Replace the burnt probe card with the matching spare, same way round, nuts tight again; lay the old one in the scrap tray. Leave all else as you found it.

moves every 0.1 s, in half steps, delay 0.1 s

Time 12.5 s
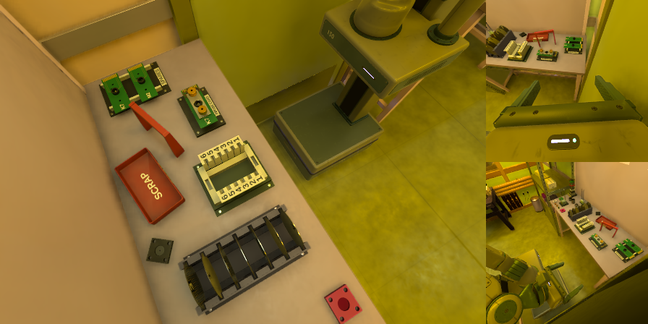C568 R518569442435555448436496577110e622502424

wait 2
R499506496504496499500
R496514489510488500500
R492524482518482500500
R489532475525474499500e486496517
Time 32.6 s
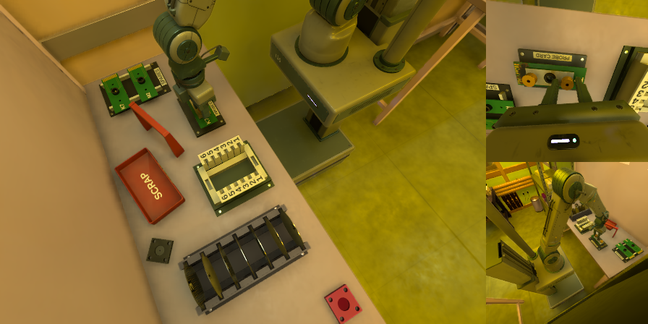C568 R468635342501600500555499416033e518512378

R502500500500614500500
R500500500500614500500
R500500500498614500500
R500500500498614500500
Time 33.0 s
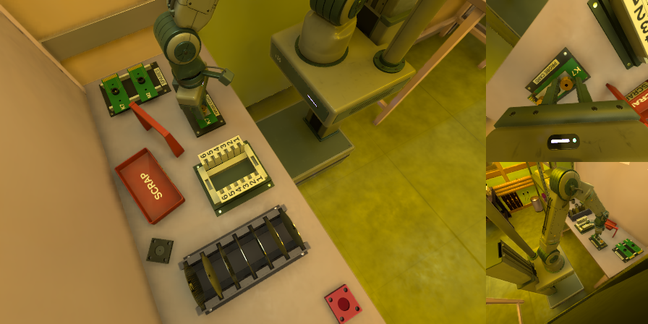C568 R468635343501600500475500403033e522512373

R500500500500616500500
R500500500500616500500
R500500500500614500500
R502500500500614500500
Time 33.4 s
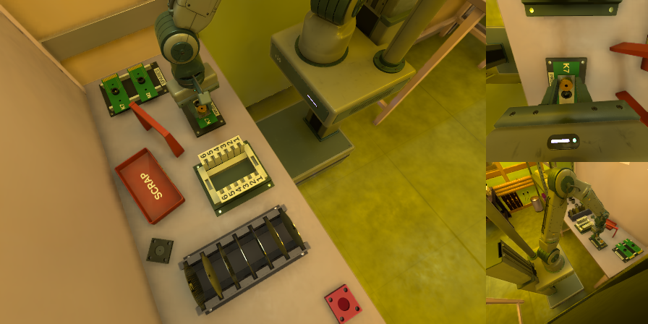C568 R468635343501600499411501454033e525513368

R502500500500614500500
R502500500500614500500
R500500500500614500500
R500500500502608500467
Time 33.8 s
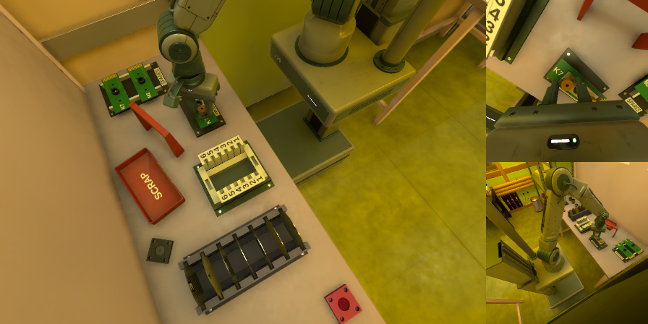C568 R469635343501600499406501534033e528514362

R500500500502572500500
R500500500500532500500
R500500498500506500500
R500500500500488500500
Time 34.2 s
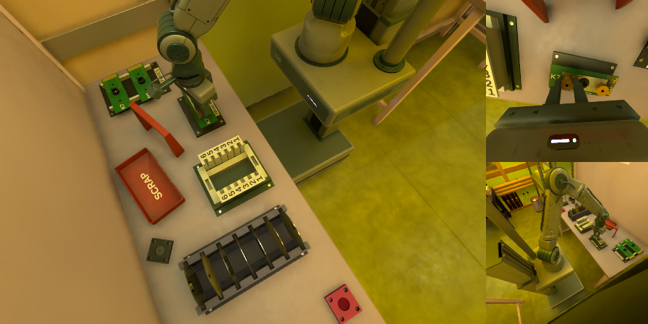C568 R468635343501600500429501571023e531516357

R500500500500448500500
R500500500500408500500
R500500500500388500500
R500500500500384500500
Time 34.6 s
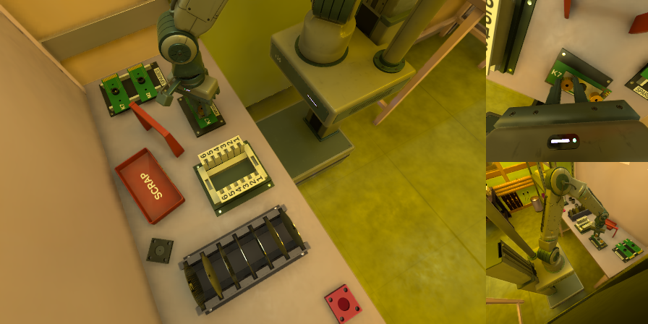C568 R468635343501600500406500533022e529515360

R500500500500386500500
R500500500500386500500
R498498500500386500500
R498498500500384498500
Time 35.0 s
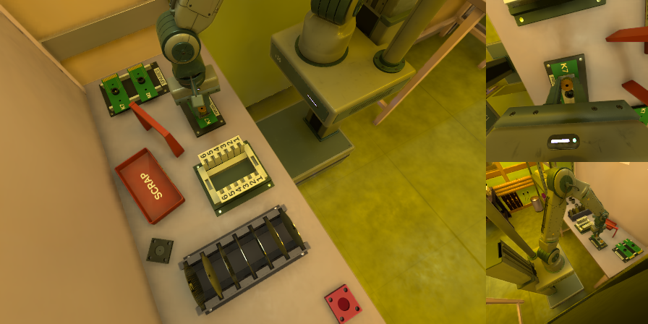C568 R469635343500600500412500452022e526513366

R498498500500384498500
R498498500500386500500
R498498500500386500500
R498498500502386500500
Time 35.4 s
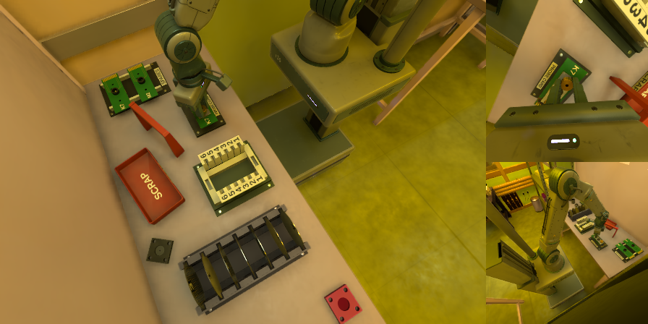C568 R469635343501600499476500403022e522512372

R498498500502386500500
R498498500502386500500
R496498499502384500500
R496498499502384500500
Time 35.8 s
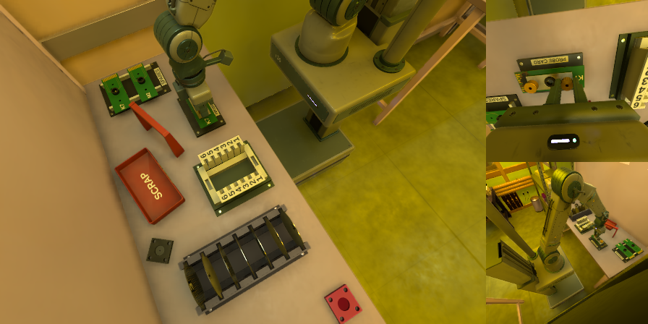C568 R469635343501600499556499417022e519512377

R496498499502386500500
R496498499502386500500
R496498499502384500500
R496498499500384500500
